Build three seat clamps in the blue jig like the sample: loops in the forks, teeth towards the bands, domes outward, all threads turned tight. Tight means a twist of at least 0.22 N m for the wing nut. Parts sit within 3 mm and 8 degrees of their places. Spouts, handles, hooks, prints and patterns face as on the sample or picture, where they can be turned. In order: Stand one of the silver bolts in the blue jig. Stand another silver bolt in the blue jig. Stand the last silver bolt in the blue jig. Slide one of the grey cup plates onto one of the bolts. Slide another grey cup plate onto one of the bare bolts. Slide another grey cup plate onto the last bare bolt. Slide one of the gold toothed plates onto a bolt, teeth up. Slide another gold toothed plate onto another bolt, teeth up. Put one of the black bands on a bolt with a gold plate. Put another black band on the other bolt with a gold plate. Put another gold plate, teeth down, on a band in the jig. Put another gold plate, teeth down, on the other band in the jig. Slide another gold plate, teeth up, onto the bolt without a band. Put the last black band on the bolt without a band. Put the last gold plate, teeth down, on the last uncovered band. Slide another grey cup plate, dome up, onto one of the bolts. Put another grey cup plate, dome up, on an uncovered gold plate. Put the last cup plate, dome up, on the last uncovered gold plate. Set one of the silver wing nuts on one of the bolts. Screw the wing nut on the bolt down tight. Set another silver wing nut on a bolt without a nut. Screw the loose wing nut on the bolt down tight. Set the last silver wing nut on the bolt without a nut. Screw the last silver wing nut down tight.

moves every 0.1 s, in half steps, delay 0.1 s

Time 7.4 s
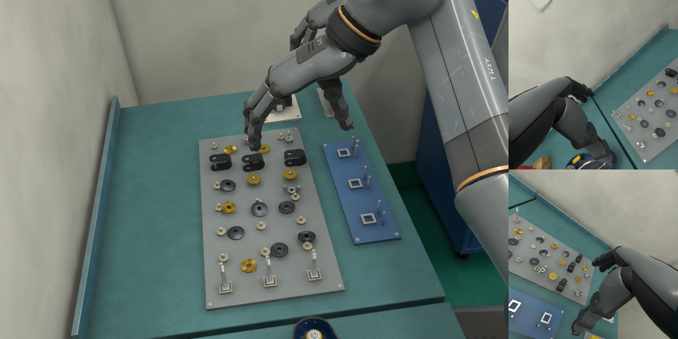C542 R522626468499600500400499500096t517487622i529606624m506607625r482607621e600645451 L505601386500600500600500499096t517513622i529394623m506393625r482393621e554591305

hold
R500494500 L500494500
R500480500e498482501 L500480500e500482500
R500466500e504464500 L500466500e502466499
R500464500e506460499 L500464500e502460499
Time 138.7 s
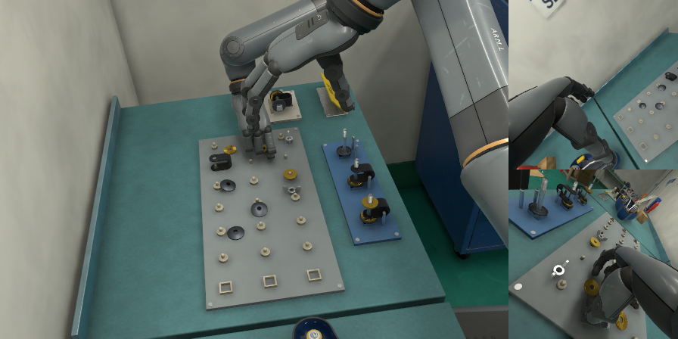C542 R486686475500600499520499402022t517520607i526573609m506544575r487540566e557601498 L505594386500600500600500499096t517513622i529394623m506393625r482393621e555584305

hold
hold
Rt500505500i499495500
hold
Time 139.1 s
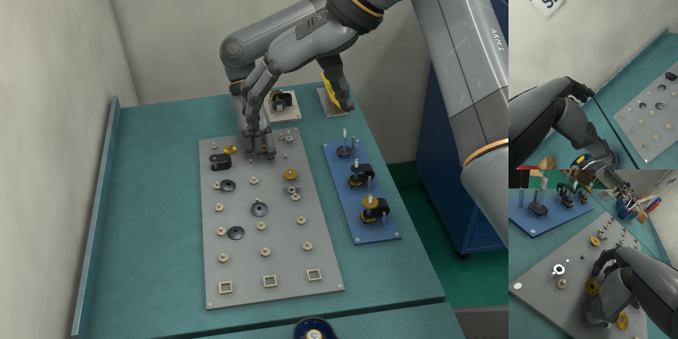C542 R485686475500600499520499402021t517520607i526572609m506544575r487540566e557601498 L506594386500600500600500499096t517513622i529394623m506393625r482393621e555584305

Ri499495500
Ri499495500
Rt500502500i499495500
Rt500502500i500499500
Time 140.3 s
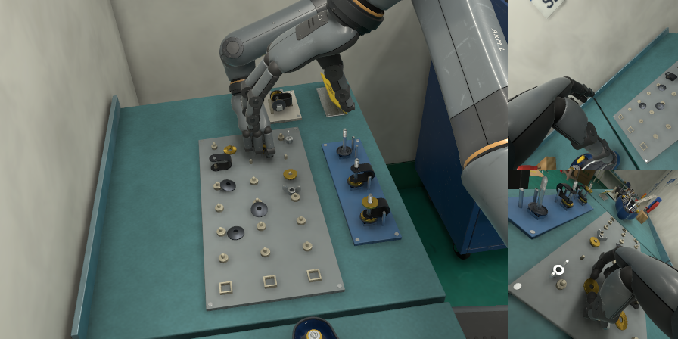C542 R485685475500600499520499402012t517526608i526565609m506544569r487540561e557601499 L506594386500600500600500499096t517513622i529394623m506393625r482393621e555584305

R500480500m500500497r500501498e504486518
R509466492
R527460479499504503500
R548462463499508503500m500500499r500501499
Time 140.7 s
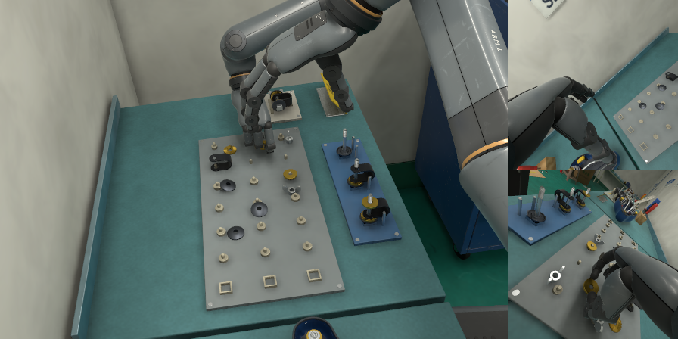C542 R488680472499600499519499402012t517526608i526565610m506544566r487541559e561598506 L505594386500600500600500499096t517513622i529394623m506393625r482393621e555584305

R566466447498512504500
R577470435499516506500
R582472432499518506500
R582470432496518505500e556470548
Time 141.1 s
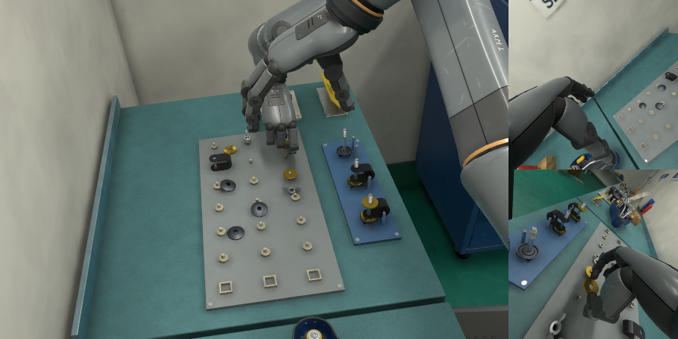C542 R503673460495600499507500400012t517526608i526565610m506544565r487542558e576595520 L505594386500600500600500498096t517513622i529394623m506393625r482393621e554584305

R582470432496516505500
R580470431496516505500
R577472435498514504500
R565476445497510502500
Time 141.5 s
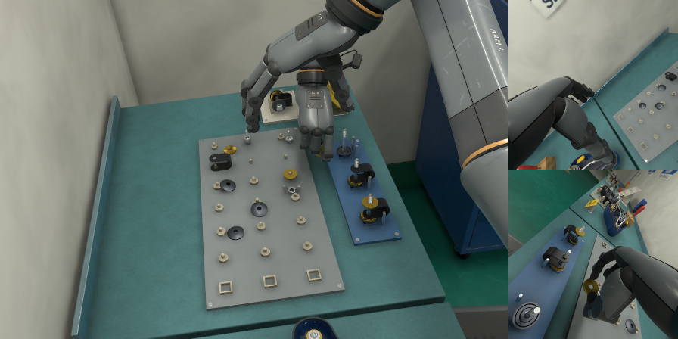C542 R518668448491600498497498400012t517526608i526565610m506544565r487542558e583590526 L505594386500600500600500499096t517513622i529394623m506393625r482393621e554584305

R547482459498506501500
R527490476498504501500
hold
R502500499
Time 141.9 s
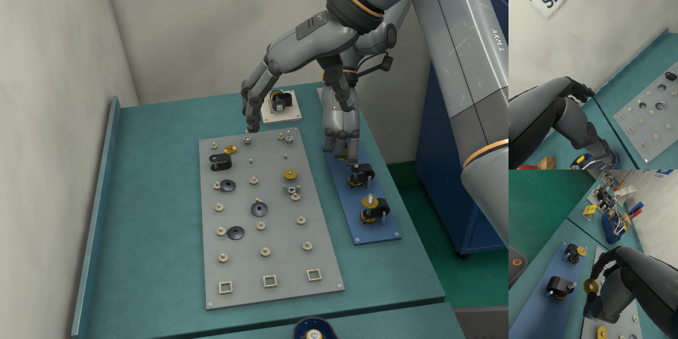C542 R526664440490599498492497400012t517526608i526565610m506544565r487542558e588589528 L505594386500600500600500499096t517513622i529394623m506393625r482393621e554584305

hold
hold
R513502501501498490500
R525506506503498482500
R528510506503500479500
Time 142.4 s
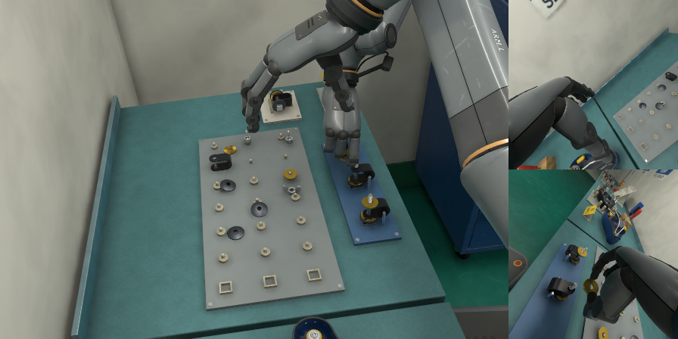C542 R528665441495600498493497400012t517526608i526565610m506544565r487542558e588588528 L506594386500600500600500499096t517513622i529394623m506393625r482393621e555584305

R522512505503500482500
R513510501501498487500
R503508498
R499506498
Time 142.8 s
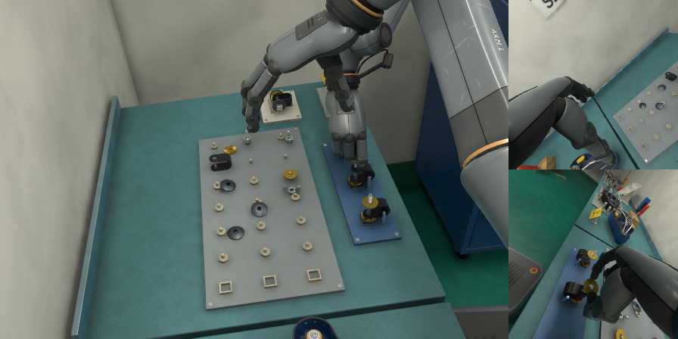C542 R532667442505600499493500400012t517526608i526565610m506544565r487542558e587589527 L505594386500600500600500499096t517513622i529394623m506393625r482393621e554584305

R499506498
R499504498
R499504498
R500504500
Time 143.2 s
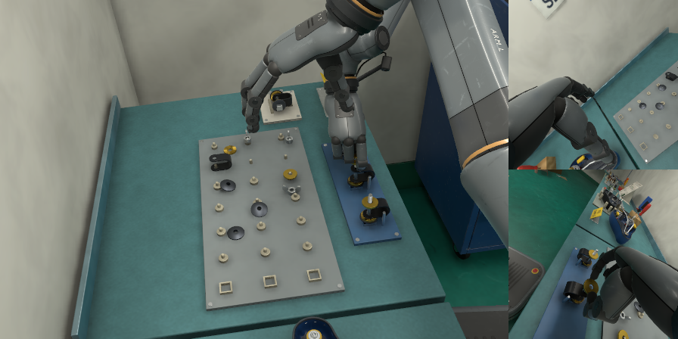C542 R532668441506600499493500400012t517526608i526565610m506544565r487542558e586590527 L505594386500600500600500499096t517513622i529394623m506393625r482393621e555584305

R500504500
hold
hold
hold
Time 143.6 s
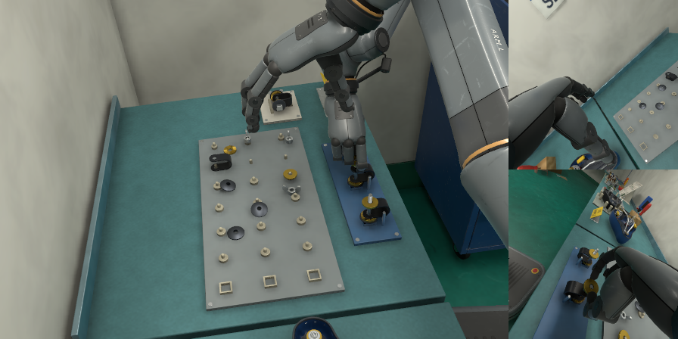C542 R532669441506600499493500400012t517526608i526565610m506544565r487542558e586591527 L505594386500600500600500499096t517513622i529394623m506393625r482393621e554584305

R500510500
R498520501
R498522501
R500516500
R500510500
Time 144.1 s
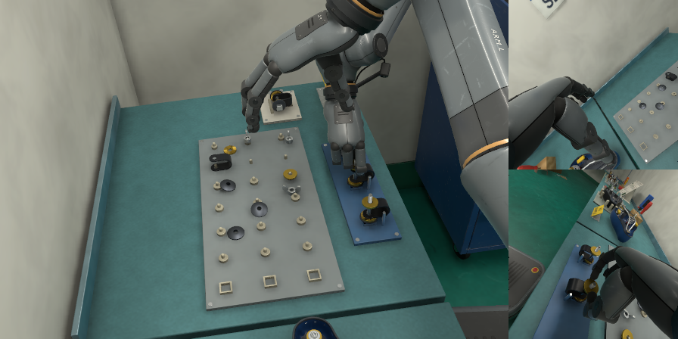C542 R532673441506600499493500400012t517526608i526565610m506544565r487542558e586593526 L505594386500600500600500499096t517513622i529394623m506393625r482393621e554584305

hold
hold
hold
Rt500502499i500496498
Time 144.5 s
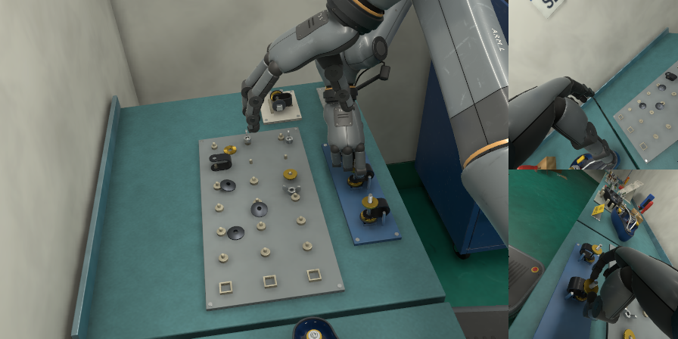C542 R532673441506600499493500400012t517526608i526565610m506544565r487542558e586593526 L506594386500600500600500499096t517513622i529394623m506393625r482393621e555584305

Rt500501500i500499500
Rt500499500i500501500
Rt500498500
Rt500497500i500503500
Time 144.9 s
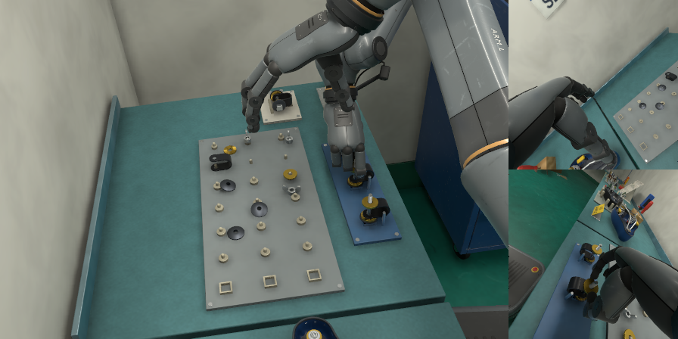C542 R532673441506600500493500400013t517525608i526565610m506544565r487542558e586593526 L506594386500600500600500499096t517513622i529394623m506393625r482393621e555584305

Rt500497500i500503500
Rt500495500i500507500m500500502r500499502
Rm500500505r500499505
Rm500499507r500499506
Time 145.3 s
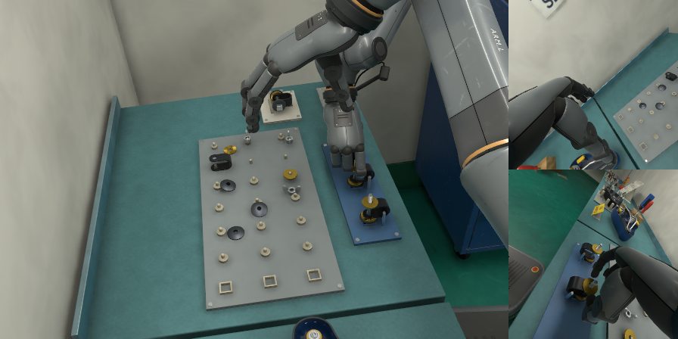C542 R532673441506600499493500400021t517520608i526572610m506544568r487541560e586593525 L505594386500600500600500499096t517513622i529394623m506393625r482393621e554584305

Rm500500506r500500505
Rm500500504r500500504
hold
R499496498m500500501
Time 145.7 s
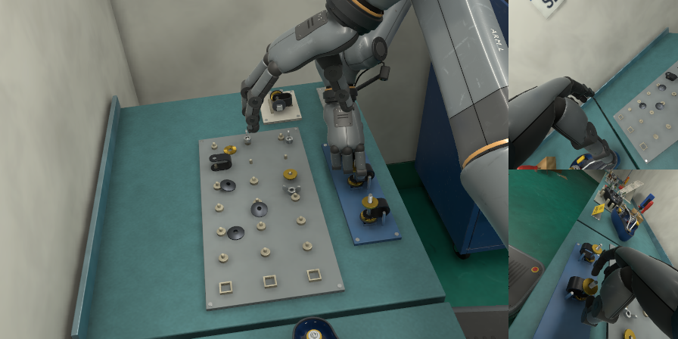C542 R532673441506600499493500400023t517519608i526573610m506544574r487540566e586593525 L505594386500600500600500499096t517513622i529394623m506393625r482393621e554584305

R494482499
R481468500500504500500
R457468506500518500500
R435478513500532500500
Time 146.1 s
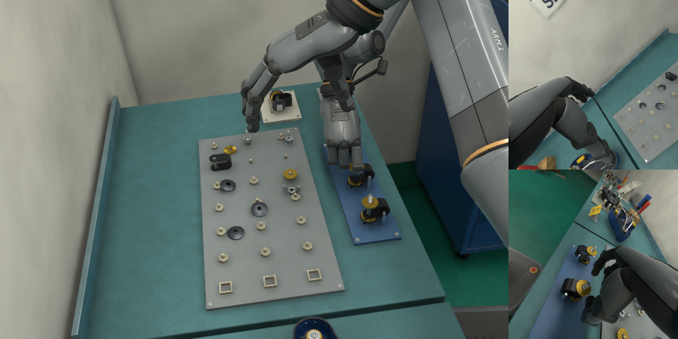C542 R527668442506600499488500401023t517519608i526573610m506544574r487541566e585591526 L506594386500600500600500499096t517513622i529394623m506393625r482393621e554584305

R434494523502542499500
R443504533502550499500
R454508536502552499500
R460508534503552501500
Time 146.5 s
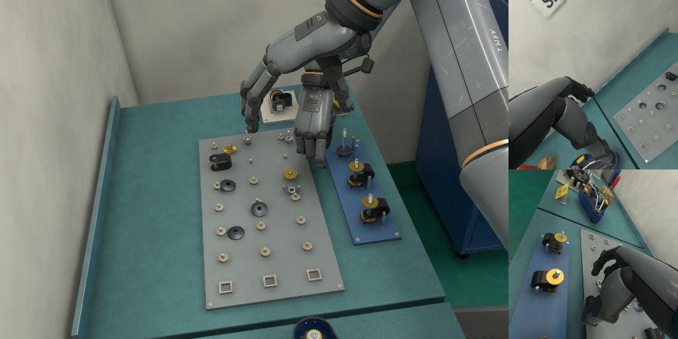C542 R516668447506600498459501409023t517519608i526573610m506544574r487541566e585592526 L505594386500600500600500499096t517513622i529394623m506393625r482393621e555584305

R463508531501552502500
R464506530501552502500
R466506528502552499500
R466506528503552501500
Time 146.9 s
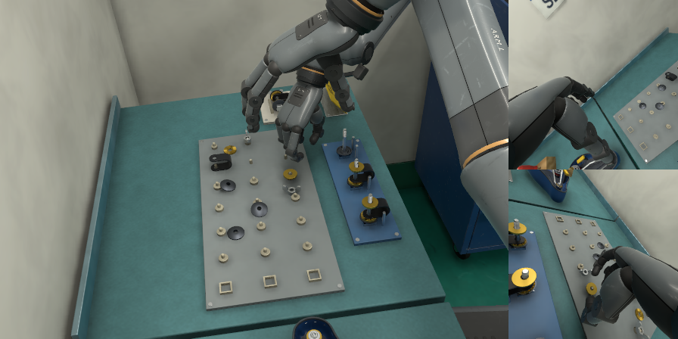C542 R507669454506600496425502434023t517519608i526573610m506544574r487541566e590597526 L505594386500600500600500499096t517513622i529394623m506393625r482393621e555584305

R466508528503552501500
R466508528503552501500
R468506527503552501500
R468506527503552501500
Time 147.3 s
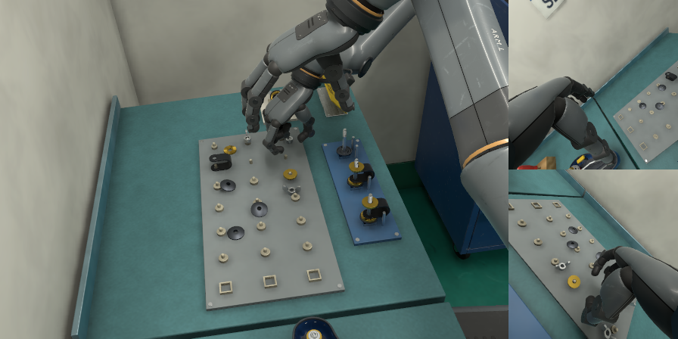C542 R500670459505600495407503463023t517519608i526573610m506544574r487541566e593603523 L506594386500600500600500499096t517513622i529394623m506393625r482393621e554584305

R468506527503552501500
R467508526503552501500
R467506526503552501500e487534468
R465506527503552501500
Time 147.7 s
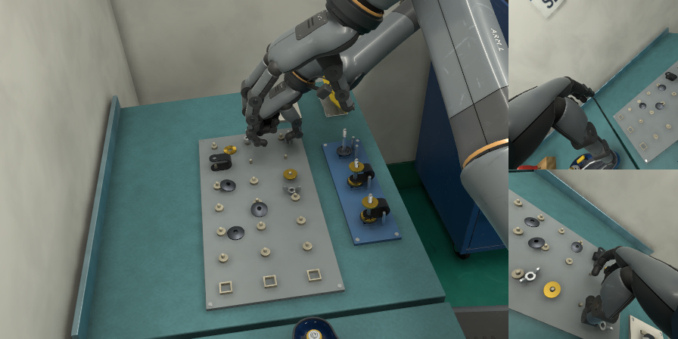C542 R493672465503600495400503501023t517519608i526573610m506544574r487541566e594612516 L505594386500600500600500499096t517513622i529394623m506393625r482393621e554584305

R464506530504552500500
R464508530504552500500
R461506529503552501500
R458508531504552502500
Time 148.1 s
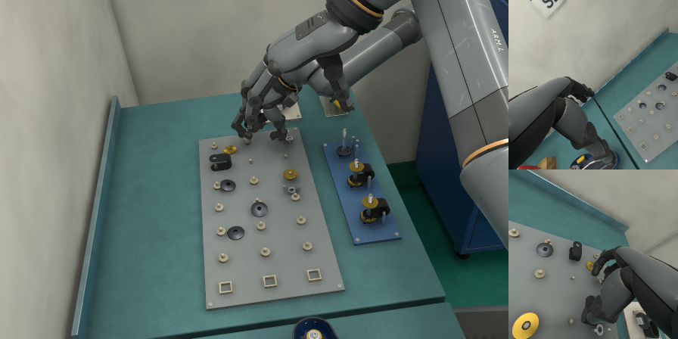C542 R485673472501600496408503539023t517519608i526573610m506544574r487541566e589619509 L505594386500600500600500499096t517513622i529394623m506393625r482393621e554584305

R454508536506552501500
R453510539504550500500
R457508534503540501500e453496466
R466506528501528502500
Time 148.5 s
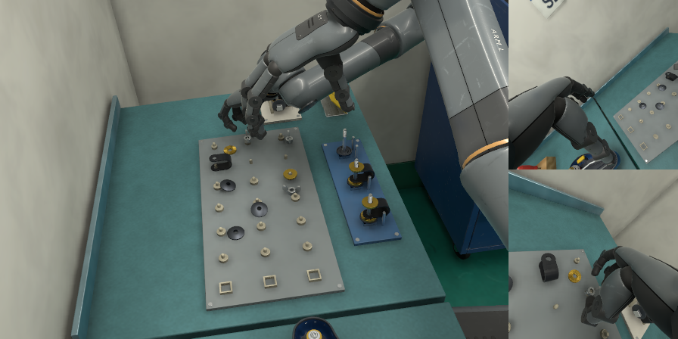C542 R475675480500600498431502572023t517519608i526573610m506544574r487541566e577621497 L505594386500600500600500499096t517513622i529394623m506393625r482393621e554584305

R480502517501514502500
hold
hold
hold
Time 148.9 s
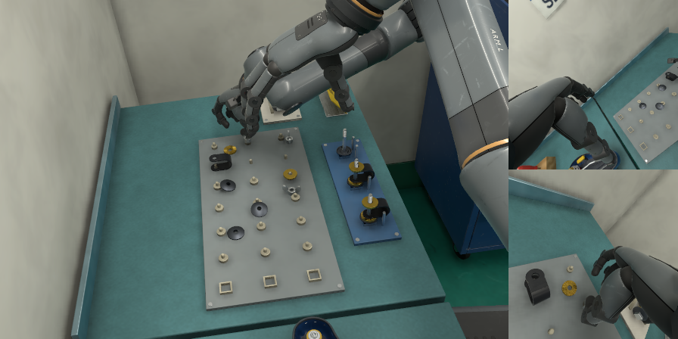C542 R472676482499600498436501577023t517519608i526573610m506544574r487541566e575621495 L506594386500600500600500499096t517513622i529394623m506393625r482393621e554584305

R491512489
R483524480503502501500
R480532475
R482534478
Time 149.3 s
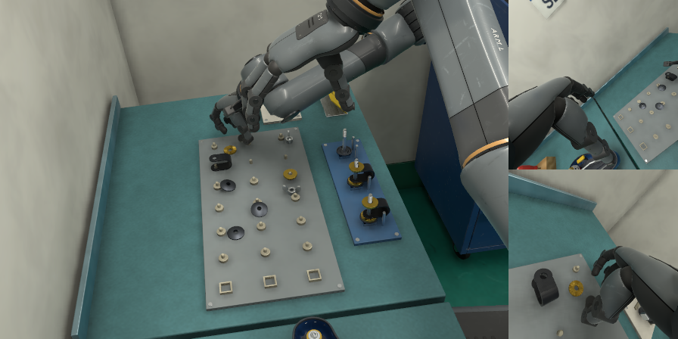C542 R469680479499600499436500577023t517519608i526573610m506544574r487541566e572621491 L505594386500600500600500499096t517513622i529394623m506393625r482393621e554584305

R490532488
R497526495
R501516502
hold
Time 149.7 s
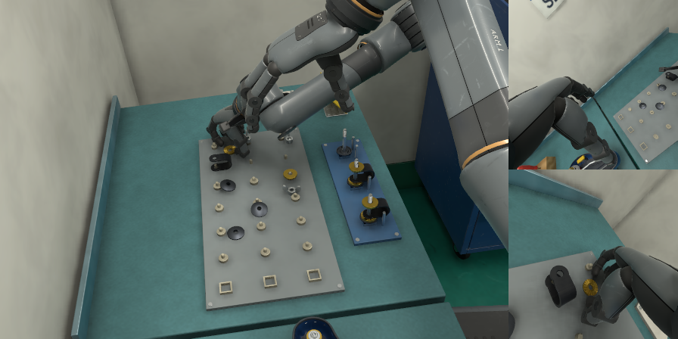C542 R468685477499600500436500577023t517519608i526573609m506544574r487541566e570622488 L505594386500600500600500499096t517513622i529394623m506393625r482393621e554584305

hold
R502500499i500500499
Rt501503500i500497500
R500500500t501505500i500495500
Rt500505500
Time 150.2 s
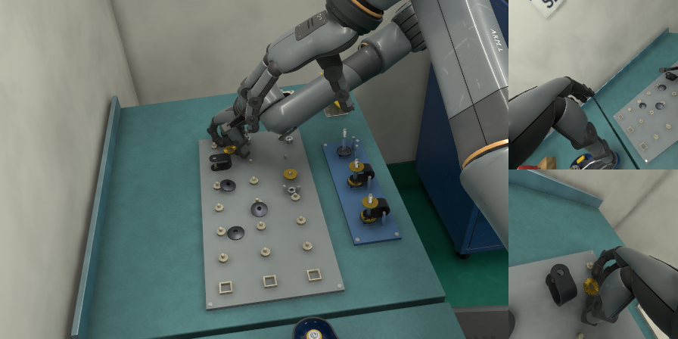C542 R468686478499600500436500577019t517522608i526570609m506544574r487541566e570622488 L505594386500600500600500499096t517513622i529394623m506393625r482393621e554584305

Ri500495500
Ri500495500
Rt500502500i499495500
Rt500499499i500499499
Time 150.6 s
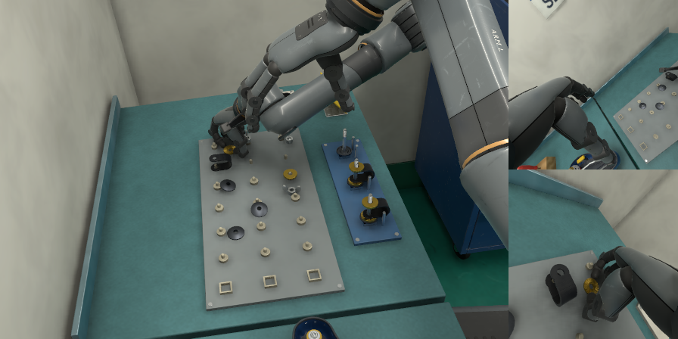C542 R468686477499600500436500577014t517524608i526565609m506544574r487541566e570622488 L505594386500600500600500499096t517513622i529394623m506393625r482393621e554584305

Rt501501499i500498499m500500499r500500499
Rt501503498i500498498m500500497r500500497
Rt501504499i500496499
Rm500500497r500500497
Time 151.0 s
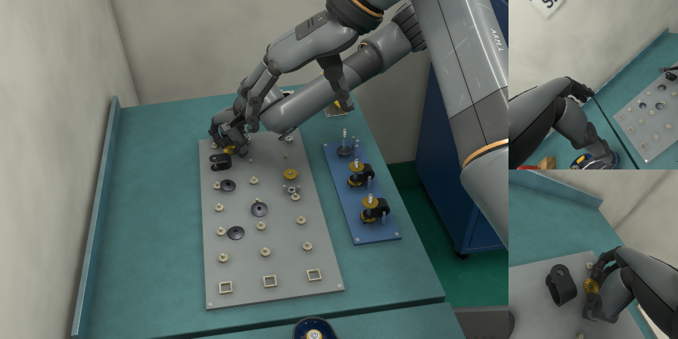C542 R468685477499600500436500577013t518525607i526565609m506544572r487541564e570622488 L505594386500600500600500499096t517513622i529394623m506393625r482393621e554584305

Rt500503499m500500497r500500497
Rm500500497r500500497
R500498500m500500497r500500497
R500484500500498500500
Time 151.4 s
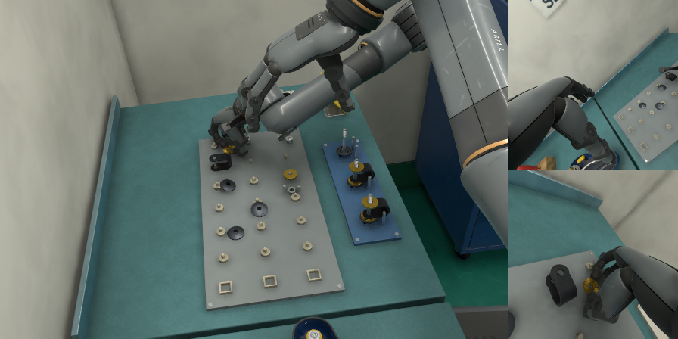C542 R468685477499600500436500577012t517526608i526565609m506544568r487541560e570622488 L505594386500600500600500499096t517513622i529394623m506393625r482393621e554584305

R503468501501494502500i500495498m500500497r500501498
R512452497501478502500
R523444495500460500500
R533448493500450500500e544484569
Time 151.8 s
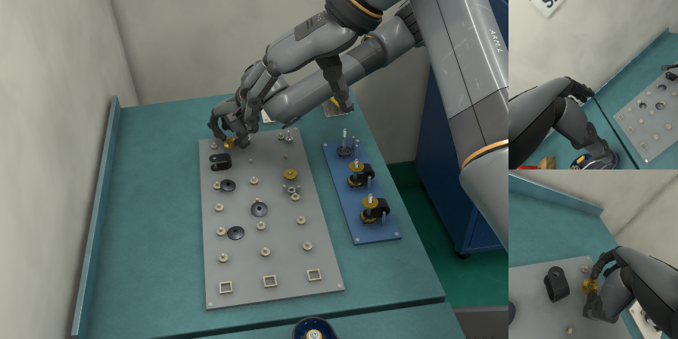C542 R470676477498600500425499566012t517526608i526565609m506544565r487542558e575621495 L505594386500600500600500499096t517513622i529394623m506393625r482393621e554584305

R540458492500446500500e545478571
R541468491500444500500
R540476489499444498500
R540482489499444498500
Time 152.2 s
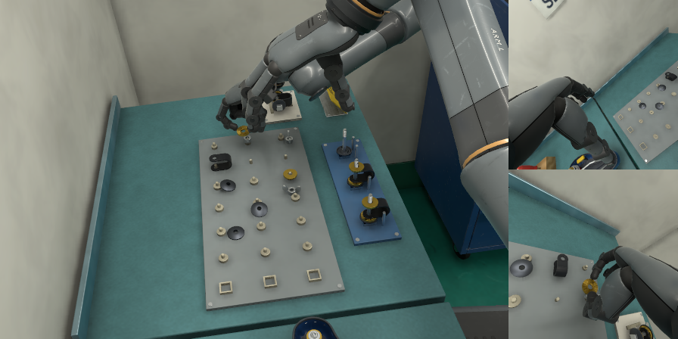C542 R479669475498600500405498531012t517526608i526565609m506544565r487542558e585616509 L505594386500600500600500498096t517513622i529394623m506393625r482393621e554584305

R541486491500444500500
R541490491500444500500
R540492492500444500500
R538492493499444498500
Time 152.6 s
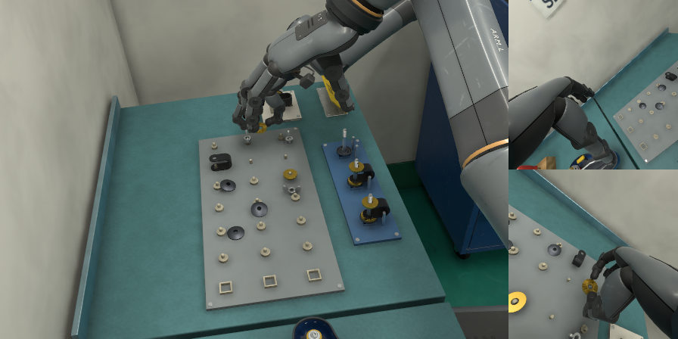C542 R488667473498600500401498490012t517526608i526565609m506544565r487542558e592608519 L506594386500600500600500499096t517513622i529394623m506393625r482393621e554584305

R540494492499446498500e508436542
R539492490499446498500e503434538
R538492493500444500500e496434531
R540492492500444500500
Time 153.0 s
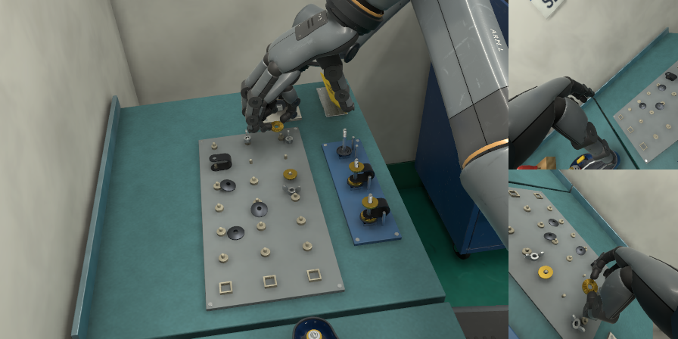C542 R496665471498600500413499451012t517526608i526565609m506544565r487542558e593595527 L505594386500600500600500499096t517513622i529394623m506393625r482393621e554584305

R540492492499446498500
R540492492499446498500
R541492491499444498500
R544492491501444497500
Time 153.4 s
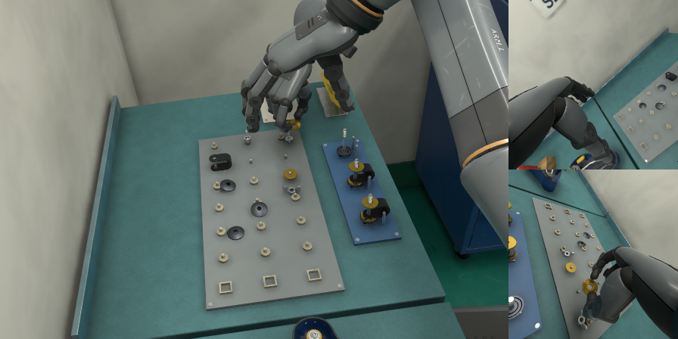C542 R505664469498600500440499420012t517526608i526565609m506544565r487542558e591583531 L505594386500600500600500499096t517513622i529394623m506393625r482393621e554584305

R547492489501444497500
R551494487500444500500
R555500487499446498500
R552506489499454498500
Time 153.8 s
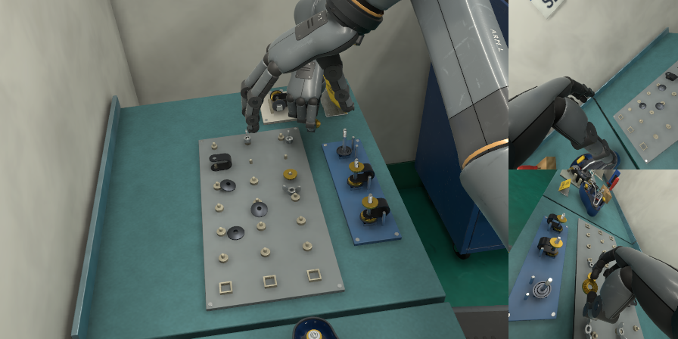C542 R516663466498600500476500403012t517526608i526565609m506544565r487542558e591580531 L505594386500600500600500499096t517513622i529394623m506393625r482393621e554584305

R544508491499464498500
R525506494499480498500
R508502497
hold
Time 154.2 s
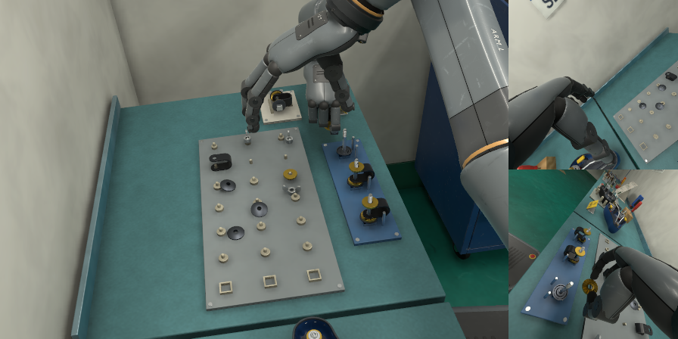C542 R522664465498600499493499400012t517526608i526565609m506544565r487542558e591580531 L505594386500600500600500499096t517513622i529394623m506393625r482393621e554584305

R500500500
R503500501502500499500
R515504502503500493500
R529506505501500487500
R534510505502502485500
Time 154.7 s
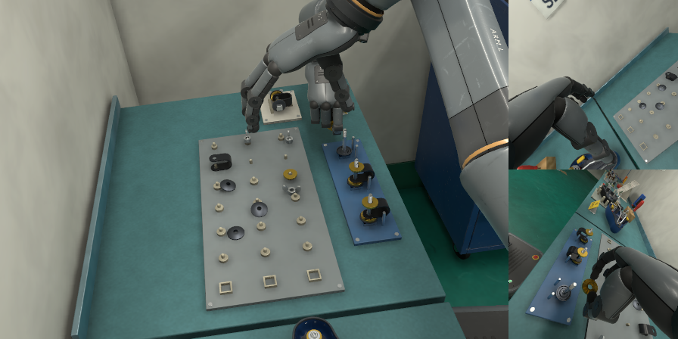C542 R524665465502600500493501400012t517526608i526565609m506544565r487542558e591580531 L505594386500600500600500499096t517513622i529394623m506393625r482393621e554584305

R529512505503502486500
R517512501502500492500
R504508500
R499506498t500501499i500495497m500501500r500501499
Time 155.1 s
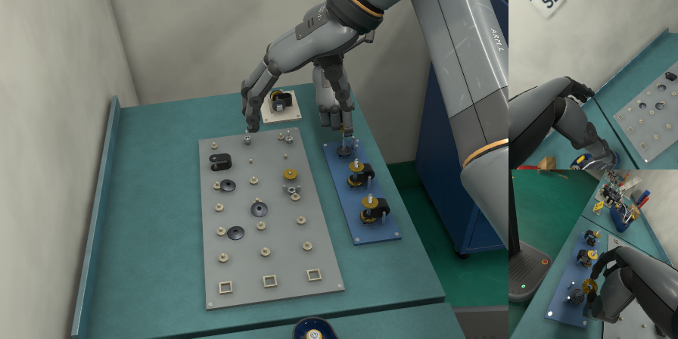C542 R529667466510600502492502400012t517526608i526565609m506544565r487542558e592581531 L505594386500600500600500499096t517513622i529394623m506393625r482393621e554584305

R499504498
R499504498
R499504498
R500504500
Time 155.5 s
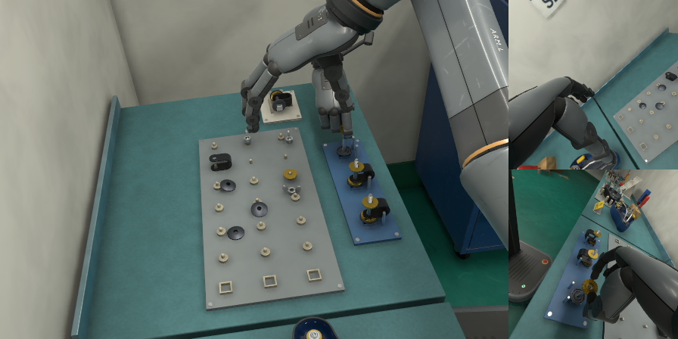C542 R529668466510600502492502400013t517525608i526564609m506545565r486543557e592582531 L505594386500600500600500499096t517513622i529394623m506393625r482393621e554584305

R500504500
hold
hold
hold
R498508501500500496500
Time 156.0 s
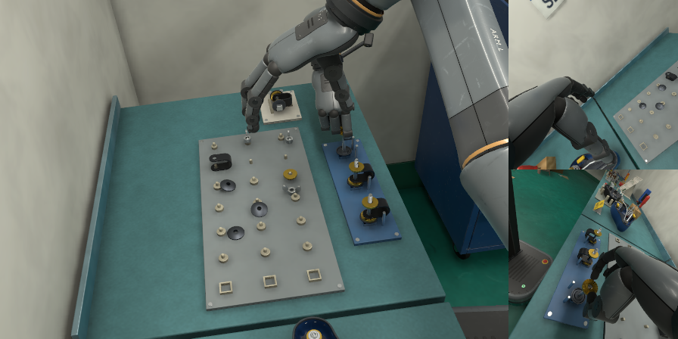C542 R529669466510600502492502400013t517525608i526564609m506545565r486543557e592582531 L505594386500600500600500499096t517513622i529394623m506393625r482393621e554584305

R497516499500500493500
R496520498500500493500
R497520499501500494500
R500524500502500499500
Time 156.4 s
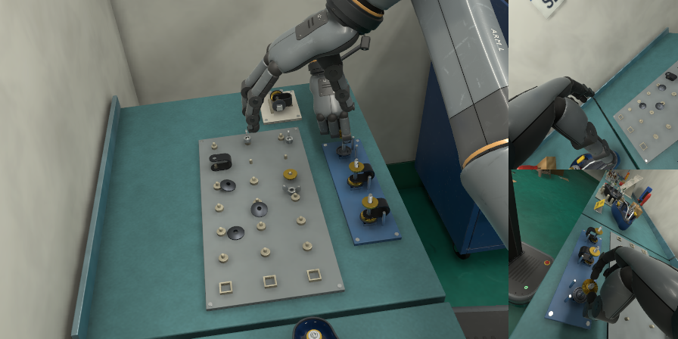C542 R529672466514599502493503400013t517525608i526564609m506545565r486543557e589586529 L505594386500600500600500499096t517513622i529394623m506393625r482393621e554584305

R503528501500500504500
R506530501499500506500
R504526500499500506500
R502520499
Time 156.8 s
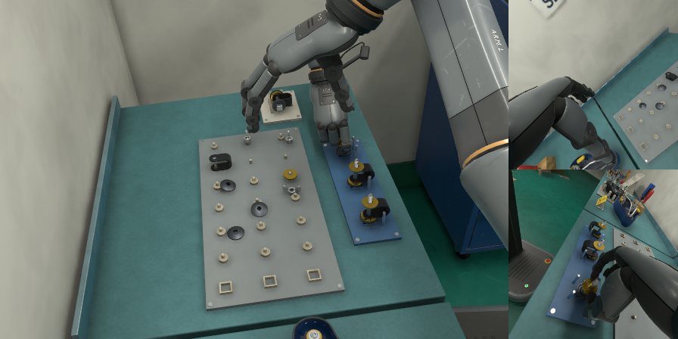C542 R529678466512599502493503400013t517525608i526564609m506545565r486543557e590589529 L506594386500600500600500499096t517513622i529394623m506393625r482393621e554584305

R501518502500500504500
R500512500
R502508499
hold
